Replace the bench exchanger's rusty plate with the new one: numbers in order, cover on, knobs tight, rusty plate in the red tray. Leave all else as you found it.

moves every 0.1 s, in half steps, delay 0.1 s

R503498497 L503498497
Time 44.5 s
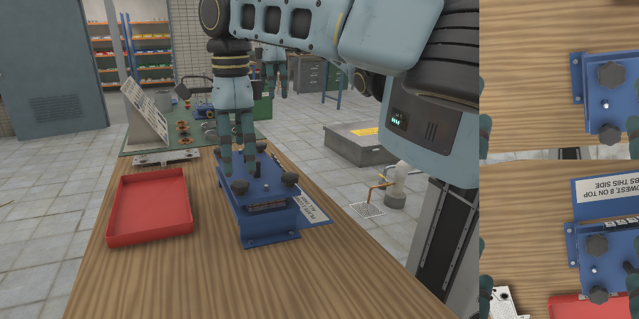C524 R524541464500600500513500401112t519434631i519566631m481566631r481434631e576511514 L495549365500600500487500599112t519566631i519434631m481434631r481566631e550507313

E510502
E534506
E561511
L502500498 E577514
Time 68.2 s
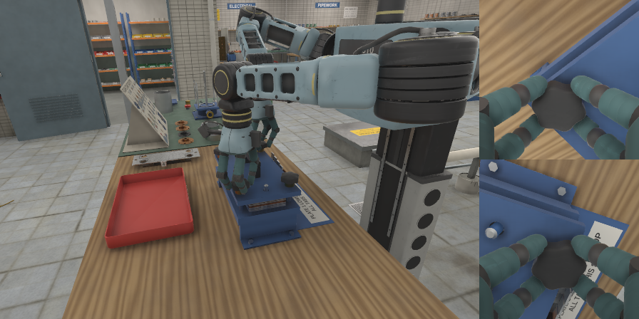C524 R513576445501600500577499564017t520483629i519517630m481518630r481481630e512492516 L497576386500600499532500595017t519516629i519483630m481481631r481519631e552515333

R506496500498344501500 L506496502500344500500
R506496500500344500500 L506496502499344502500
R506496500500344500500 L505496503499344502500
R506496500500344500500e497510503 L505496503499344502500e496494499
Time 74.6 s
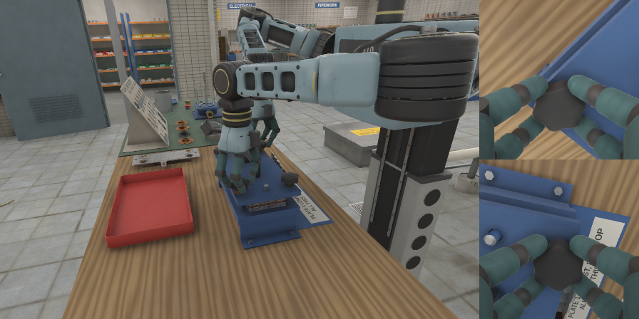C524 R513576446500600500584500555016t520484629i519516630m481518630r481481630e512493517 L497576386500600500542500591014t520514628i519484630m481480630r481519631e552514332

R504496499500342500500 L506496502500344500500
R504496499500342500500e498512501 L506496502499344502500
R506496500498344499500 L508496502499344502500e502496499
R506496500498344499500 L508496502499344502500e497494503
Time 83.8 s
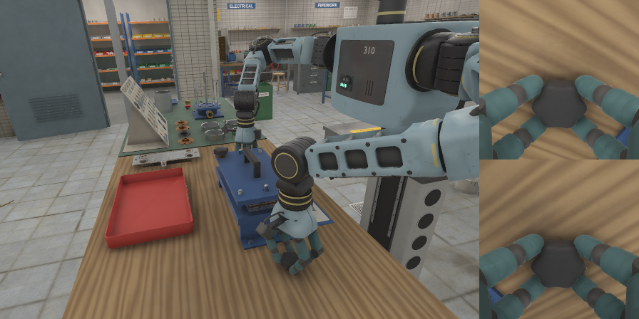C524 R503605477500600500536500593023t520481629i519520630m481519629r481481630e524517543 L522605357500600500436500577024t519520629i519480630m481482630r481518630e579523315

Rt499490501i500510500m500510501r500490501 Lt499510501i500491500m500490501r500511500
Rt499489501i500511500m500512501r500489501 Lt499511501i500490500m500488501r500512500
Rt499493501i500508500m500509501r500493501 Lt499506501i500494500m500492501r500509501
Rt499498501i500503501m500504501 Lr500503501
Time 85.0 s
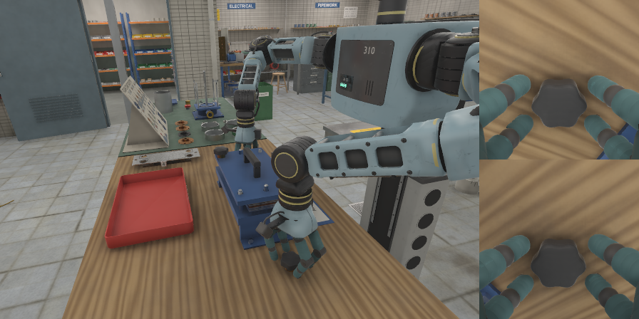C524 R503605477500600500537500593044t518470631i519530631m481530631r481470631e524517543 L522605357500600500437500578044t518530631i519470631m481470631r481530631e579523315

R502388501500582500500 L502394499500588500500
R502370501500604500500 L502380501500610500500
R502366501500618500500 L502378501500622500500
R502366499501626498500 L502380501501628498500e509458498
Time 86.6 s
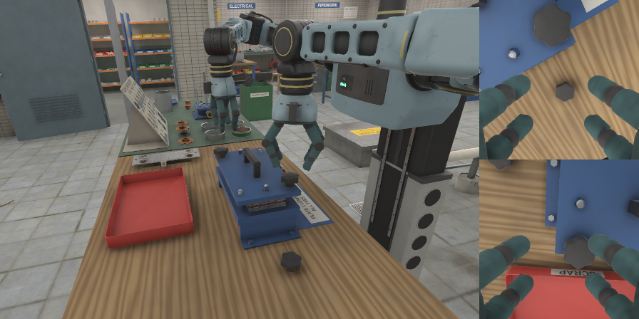C524 R486560444501600501526501403044t518470631i519530631m481530631r481470631e510496515 L524560381500600499594500465044t518530631i519470631m481470631r481530631e569507320

L511498563502578501500
L506498539502546501500
L505500520500524500500
hold
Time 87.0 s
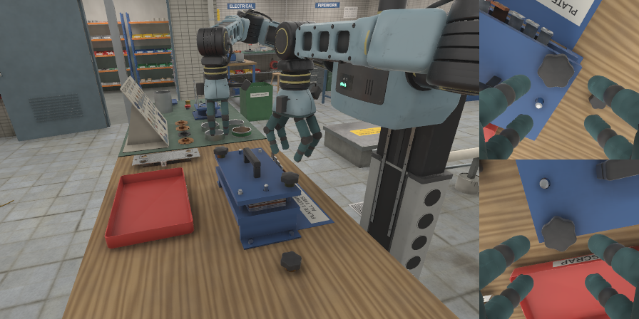C524 R483560438500600500505500400044t518470631i519530631m481530631r481470631e509495510 L526560392500600500566500425044t518530631i519470631m481470631r481530631e562506325

L502500501500502500500
hold
hold
R504516501500502500500 L502516501500502500500
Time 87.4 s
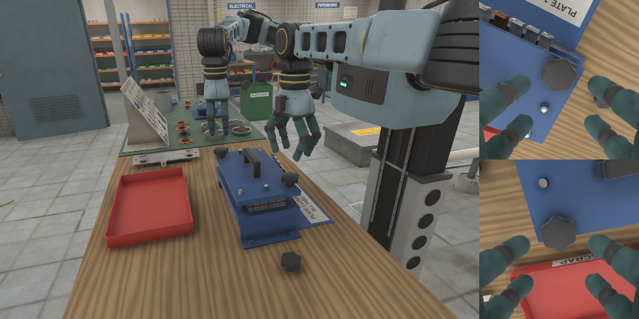C524 R483560438500600500505500400044t518470631i519530631m481530631r481470631e509495510 L526560393500600500563500422044t518530631i519470631m481470631r481530631e561506325

R504534501500504500500 L502534501500506500500
R504560501500506500500 L504560501502510501500
R504576499500506500500 L502576501502512501500
R504576499 L502576501
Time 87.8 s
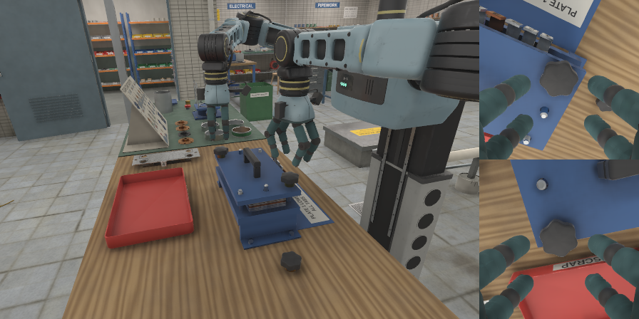C524 R483565438500600500503500400044t518470631i519530631m481530631r481470631e508497509 L526565393500600500561500421044t518530631i519470631m481470631r481530631e561508325

R504562501t500506500i500494500m500494500r500505500 L504564501500506500500t500494500i500506500m500505501r500494500
R504540501t500512500i500488500m500488500r500511500 L504540501t500488500i500512500m500511501r500488500
Rt500512500i500488500m500488500r500511500 Lt500488500i500513500m500511500r500488500
Rt500502500i500495500m500495500r500505500 Lt500498500i500502500m500503500r500498500
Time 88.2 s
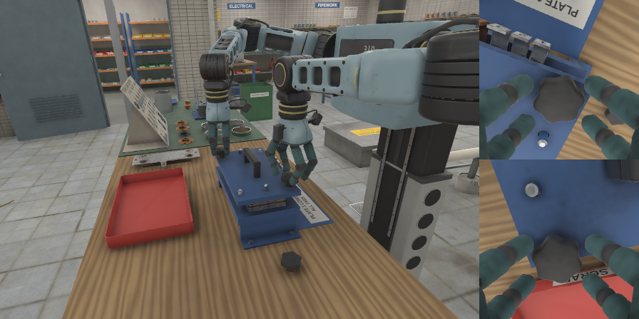C524 R484575438500600500501500400035t518475631i519526631m481526631r481474631e507502508 L526576393500600500558500418034t518525631i519474631m481474631r481525631e560513325

Rt500505498i500491497m500491497r500509498 Lt500493497i500511496m500511496r500490496
R502500501t500514494i500479490m500478490r500522491 Lt500487494i500520491m500521491r500479491
Rt500523489i500467482m500466481r500534482 Lt500482492i500527487m500527487r500473487
Rt500523489i500468481m500466480r500535480 Lm500526488r500474488
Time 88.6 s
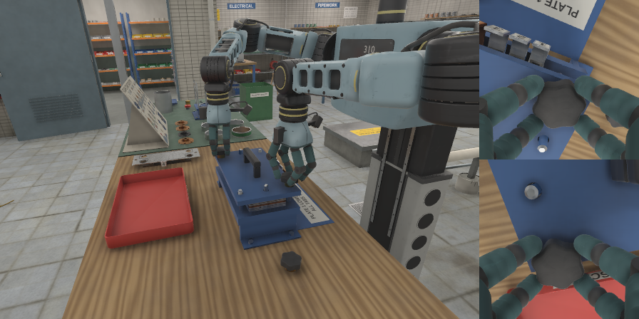C524 R484577438500600500501500400022t518480630i519518630m481520631r481479631e506502508 L526576393500600500558500418021t519519630i519481630m481480630r481520630e560514325

R502498501500498500500i500469483r500534481 L502498501500498500500t500483493i500528486m500528487r500471486
R502498501500486500500i500469482 L502498501500484500500t500481492i500531483m500531484r500468483
R502496501500466500500t499519491 L502498501500464500500t499479490i500534480m500534481r500465480
R502496501500426500500 L502498501500426500500e500492500
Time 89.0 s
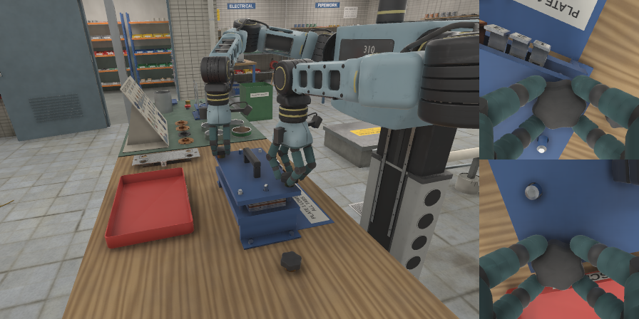C524 R484577438500600500503500400016t520484629i519516629m481518630r481480630e507502508 L526577393500600500560500420018t519516629i519482630m481481630r481518630e560514325

R502496501500388500500 L502498501500390500500i500533481r500467481
R502496501500362500500 L502498501500362500500r500467481
R502496501500350500500 L502498501500350500500
R502496501500346500500e498508499 L502498499500346500500
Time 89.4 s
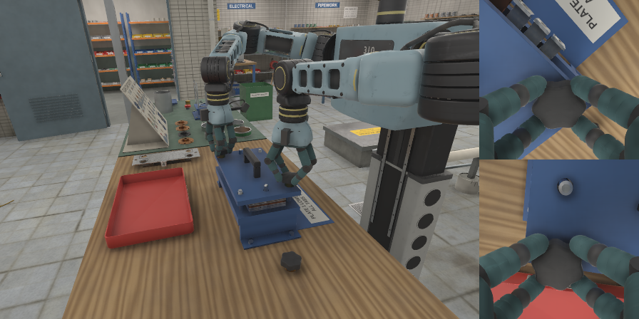C524 R484577438500600500551500414015t520485628i519516629m481518630r481480630e506504509 L526577393500600500591500459017t519516629i519483630m481482630r481518630e560513325

R502496501500346500500 L502498499500346500500
R502496499500346500500 L502498499499344502500
R502496499500346500500 L502498499499344502500
R502496499500344500500 L502498499499346502500e497496503
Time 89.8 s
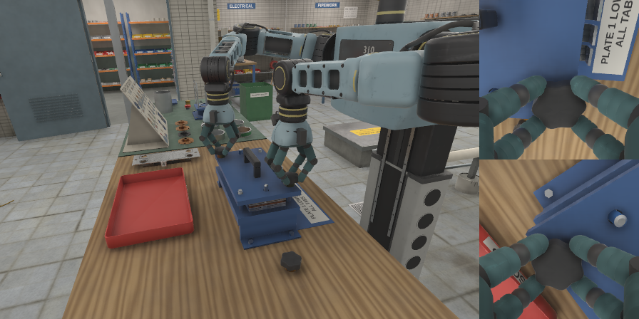C524 R484577438500600500598500482015t520485628i519516629m481518630r481480630e506505509 L526577393500600500591500541017t519516629i519483630m481482630r481518630e560514325

R502496499500344500500 L504498499500346500500
R503496497500344500500 L504498499500346500500
R503496497500346500500 L504498499500346500500
R503496497500346500500e499502496 L504498499500346500500t499481491
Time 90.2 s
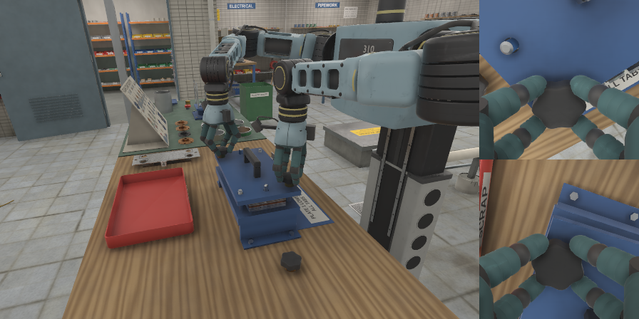C524 R484577438500600500577500563015t520485628i519516629m481518630r481480630e506507510 L526577393500600499528501596017t519516629i519483630m481482630r481518630e560514325

R505496497499346502500 L504498499499346502500e500496500
R505496497499346502500 L504498501499344502500
R505496497500346500500 L504498501499344502500
R505496497500346500500 L504498501500346500500
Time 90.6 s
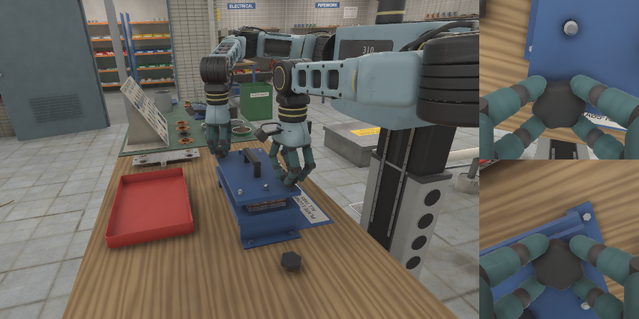C524 R483577438500600500503500600015t520485628i519516629m481518630r481480630e506508510 L526576393500600500445500584017t520516629i519483630m481482630r481518630e560514325

R505496497500344500500e499502498 L504498501500346500500
R506496500498344499500 L504498501500346500500
R506496500500344500500 L504498501500346500500
R506496500500346500500 L504498501500346500500
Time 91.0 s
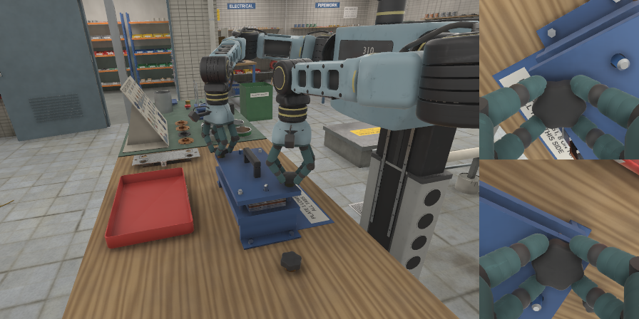C524 R483577438500600500426500567015t520485628i519516629m481518630r481480630e506509510 L526576393500600500401500513017t520516629i519483630m481482630r481518630e560514325

R506496500500346500500 L504498501500346500500i501533481m501533482r501466480e500498500
R506496500500346500500 L502498501500346500500
R506496500500346500500 L502498501500346500500
R506496502500346500500 L502498501498344499500
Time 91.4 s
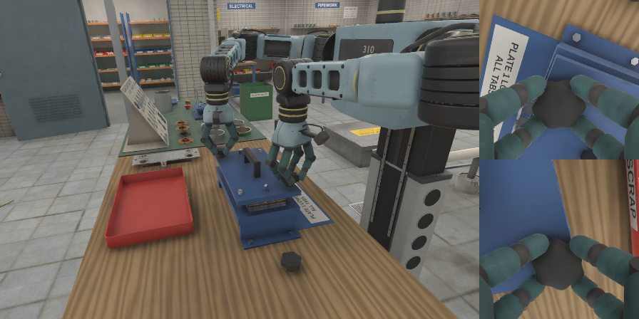C524 R483576438500600500401500488015t520485628i519516629m481518630r481480630e506510510 L526576393500600500425501434017t520516629i519483630m481482630r481518630e560514325

R504496501500352500500t498517492i500470483m500468482r500533483 L502498501500352500500t499486494i501526487m501526487r501473486
R504496501500384500500t498511495i500479489m500477489r500524489 L502498501500384500500t500495499i500509497m500509497r500490497e500498500
R504496501500424500500t498498500i500497498m500495498r500506498e499500496 L502498501500426500500t500501500i500499500m500499500r500501500
Rt498488502i500511501m500509501r500493501 L502498501500462500500t500503500i500497500m500497500r500503500
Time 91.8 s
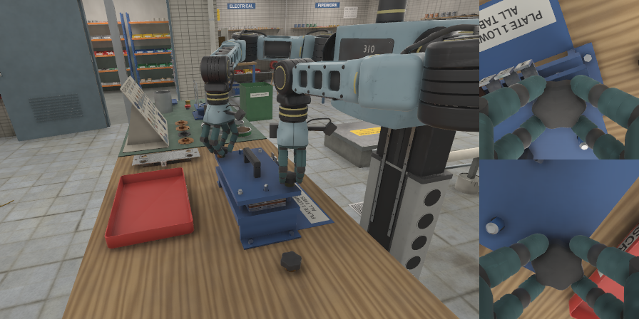C524 R484576438500600500439500420015t520485628i519516629m481518630r481480630e506511511 L526576393500600500496500400018t520516629i519482630m481481630r481518630e560514325

R504496501500484500500t499487503i500513502m500511502r500491502 Lt500505500i500496500m500496500r500505500
Rt499487502i500514502m500511501r500491501 L502498501500494500500t499509500i500491500m500492500r500508500
R502500501t499495501i500508501m500507501 Lt499511502i500490501m500491501r500509501
Rt500499500i500502500m500502500r500498500 Lt499507502i500493501m500494501r500506501
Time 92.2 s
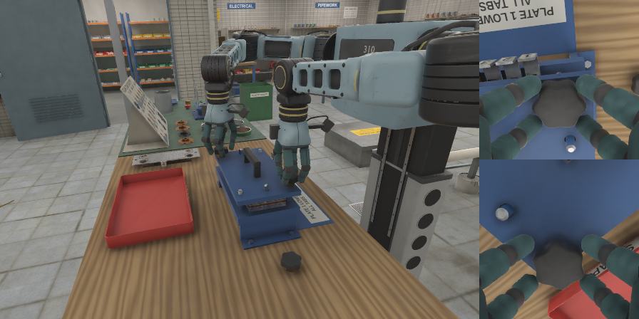C524 R484576438500600500454500411039t519472631i519527631m481527631r481473631e506511511 L526576393500600500513500401028t520522629i519477630m481477630r481523630e560514325

Rt500502500 L502500501i500497501m500498501r500503501
R502500501500526500500m500499500r500501500 L502500501500526500500
R502498501500572500500i500499500 L504500501500574500500i500501500
R502498501500616500500 L502498501500618500500
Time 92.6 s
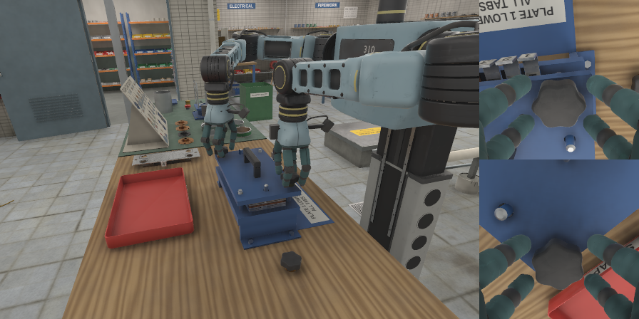C524 R484576438500600500451500413042t519471631i519529631m481529631r481471631e506511511 L526576393500600500510500400042t519529631i519471631m481471631r481529631e560514325

R502498501500644500500e499496496 L502498501500644500500
R504498501500654500500 L502498501500654500500
R504498501500658500500 L502500501500658500500
R504500501500658500500e501492498 L502500501500660500500e498496501
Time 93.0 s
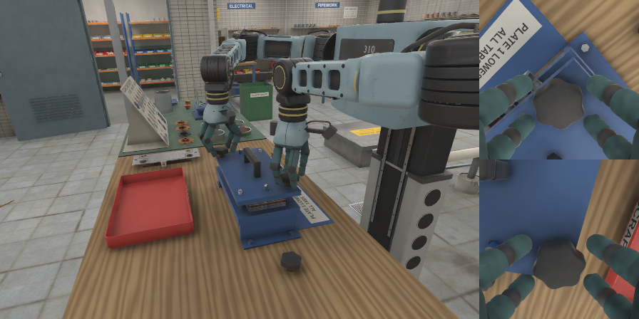C524 R484576438500600500406500465041t519471631i519529631m481529631r481471631e506510510 L526576393501600500443501418041t519529631i519471631m481471631r481529631e560514325

R502500501500658500500 L501500502500660500500
R502498501500658500500 L501498502500660500500
R501498502500658500500 L502498501500660500500
R501498502500658500500e501492498 L502498501500662500500
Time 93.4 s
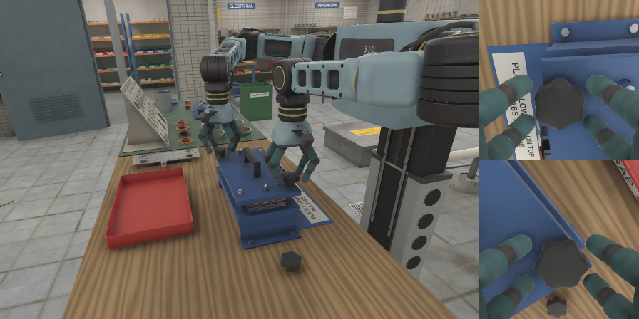C524 R484576438500600500413500550041t519471631i519529631m481529631r481471631e506509510 L526576393501600500400501493041t519529631i519472631m481471631r481529631e560514325

R501500502500658500500 L502498501502662501500
R502498501500658500500 L502498501502660501500e499496502
R502498501500658500500 L502500501502660501500
R502498501500658500500 L502500501499660502500
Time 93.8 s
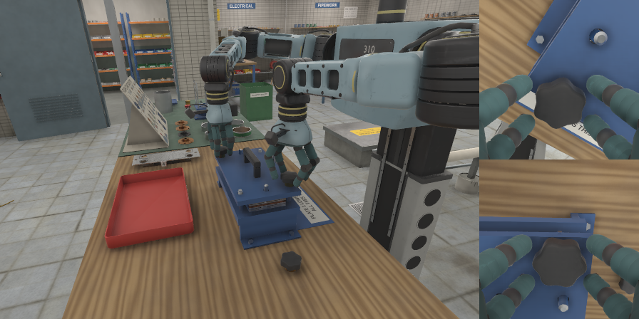C524 R484576438500600500483500599041t519471631i519529631m481529631r481471631e506508510 L526576393501600500432501573041t519529631i519472631m481471631r481529631e560514325

R502500501502660501500 L504500501499660502500
R502500501502660501500e500490492 L504498501500660500500
R502500501500658500500 L504498501500660500500e499496502
R502498501500658500500 L502498501500660500500
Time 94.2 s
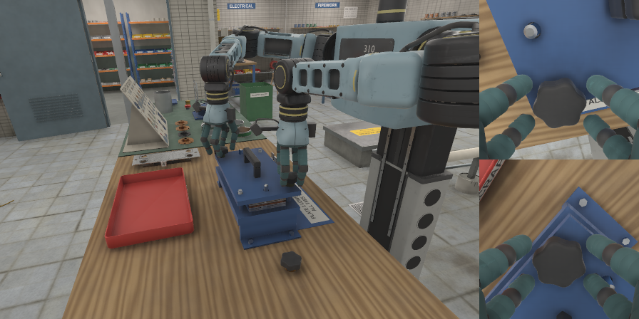C524 R484576438500600500566500575041t519471631i519529631m481529631r481471631e506507510 L526576393500600499515501599041t519529631i519472631m481471631r481529631e560514325

R504498501500658500500 L502500501500660500500
R502498501500658500500 L502500501500660500500
R502498501500658500500 L502500501500660500500
R502498501500658500500e502488494 L502500501500660500500e500496500
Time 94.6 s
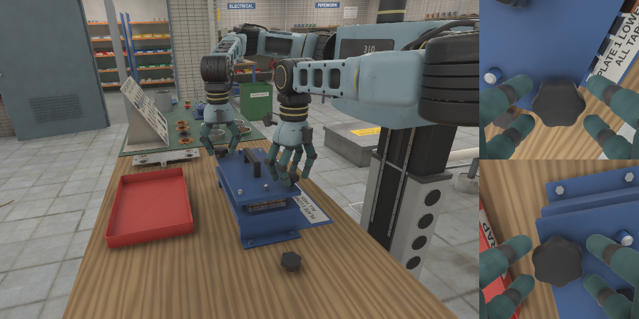C524 R484576438500600500600500497041t519471631i519529631m481529631r481471631e506505509 L526576393499600500586501551041t519529631i519472631m481471631r481529631e560514325

R502500501500660500500 L502500501500660500500
R504500501500660500500 L502498501500660500500
R502498501500658500500 L502498501500660500500
R502498501500630500500t500512500i500488500m500488500r500512500 L502498501500632500500t500488500i500512500m500512500r500488500
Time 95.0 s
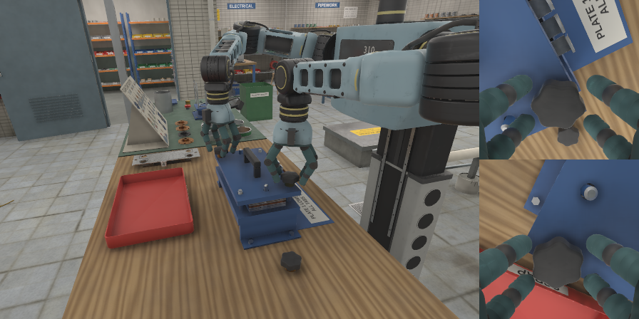C524 R484576438500600500561500421041t519471631i519529631m481529631r481471631e506504509 L526576393499600500594501465041t519529631i519472631m481471631r481529631e560513325

L502500501500582500500
R502498501500534500500t500508500i500491500m500492500r500509500 L502500501500534500500t500494500i500506500m500506500r500494500
R502500501500504500500t500507497i500490496m500489496r500511496 L502500501500504500500t500493497i500511496m500511496r500489496
R504500501500468500500t500516493i500477490m500476489r500524489 L502500501500468500500t500485493i500524489m500524489r500476489
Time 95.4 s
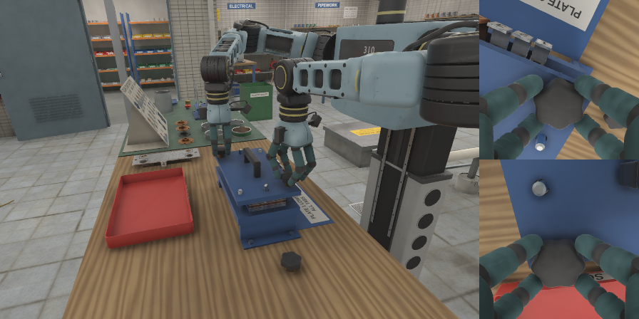C524 R484576438500600500510500400024t519480632i519520631m481520632r481479632e507503509 L526576393500600501560501420024t519520632i519480632m481479632r481521632e561514325

R504498501500422500500t500524487i500466480m500464479r500536479 L502498501500422500500t500476488i500535480m500535480r500464480e497492503
R504498501500380500500i500467481 L502498501500382500500i500535480m500536480r500465480
R504496501500358500500t499522489e498506499 L502496501500358500500
R504496499500348500500t499521490m500467481 L504496501500348500500m500534480
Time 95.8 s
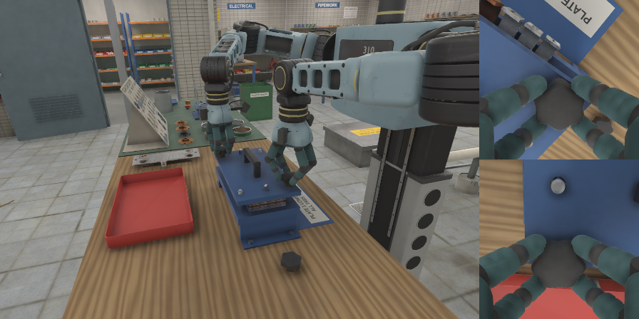C524 R484576438500600500542500409018t520483629i519517630m481517630r481482630e506504509 L526576393500600501583500444018t520517629i519483630m481483630r481518630e560513325

R504496499500346500500 L504496499500344500500r500465480
R502496499500344500500 L504496499500344500500
R502496499500344500500 L504496501500344500500
R502496499500344500500 L504496501500344500500e498498501
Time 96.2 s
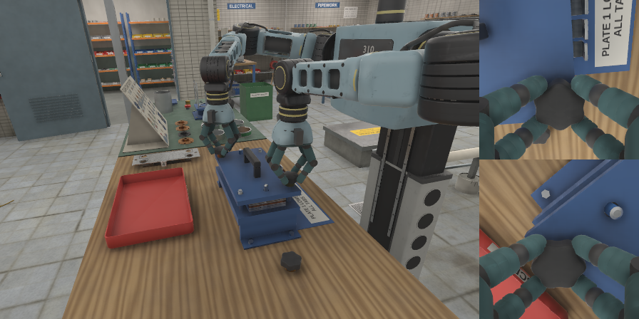C524 R484576438500600500596500471018t520483629i519517630m481517630r481482630e506505510 L526576393500600500597500526017t520517629i519483630m481483630r481518630e560513325

R502496499499344502500 L504496501500344500500
R504496499499344502500 L504496501500344500500
R504496499499344502500e499502496 L504496501500344500500
R504496499500342500500 L504496501500344500500e497498503
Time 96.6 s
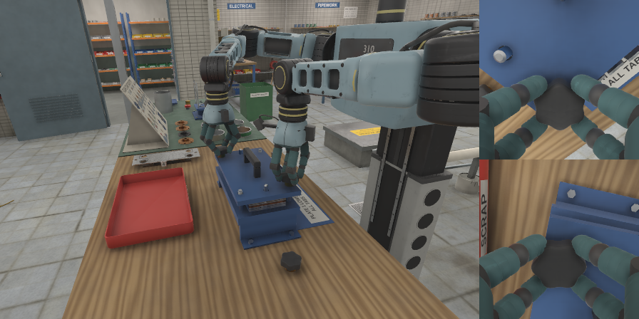C524 R484576438500600500584500555018t520483629i519517630m481517630r481482630e506507510 L526576393500600500543500590017t520517629i519483630m481483630r481518630e560514325

R504496499500342500500 L504496501499342502500
R504496499500344500500 L504496501499342502500
R504496499498344501500 L504496501499344502500
R504496499498344501500 L502496501500344500500e497498503
